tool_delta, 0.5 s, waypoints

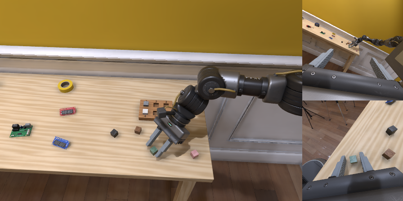R 16 645 333, -57 70 -43, -60 0 80, 40. L -24 404 -343, 0 7 100, 98 -22 2, 110. Camera 672, 1 76 64, 100 -1 0

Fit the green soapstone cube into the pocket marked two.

R500500500500500500460 L500500500
